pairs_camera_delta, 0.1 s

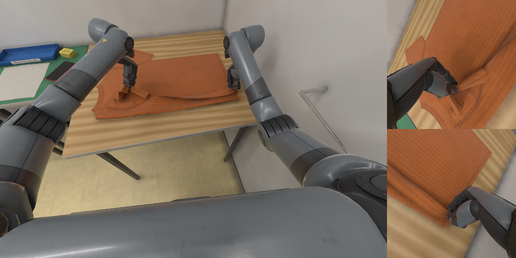R 191 -195 711, 11 88 46, -16 -45 88, 0, tips 18 43 121, 25 59 125, 6 59 125, -13 53 121. L -285 -204 681, -18 81 56, -20 53 -83, 0, tips 16 -37 124, 24 -52 125, 6 -52 124, -13 -48 121. Base. Camera 564, 0 -50 -86

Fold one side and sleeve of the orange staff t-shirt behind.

R: position x=-1 y=-1 z=+6 rotation rx=-1.5 ry=-0.2 rz=-0.4 thumb thumb_x=+3 thumb_y=+24 thumb_z=-12 index index_x=-2 index_y=-19 index_z=-8 middle middle_x=+0 middle_y=-10 middle_z=-5 ring ring_x=+0 ring_y=+1 ring_z=+0 | L: position x=-1 y=-1 z=+20 rotation rx=-1.5 ry=+2.1 rz=+1.7 thumb thumb_x=+5 thumb_y=-37 thumb_z=-18 index index_x=-2 index_y=+23 index_z=-11 middle middle_x=+0 middle_y=+10 middle_z=-5 ring ring_x=+0 ring_y=+0 ring_z=+0 | base forward=+0 left=+0 turn_left=+0.0
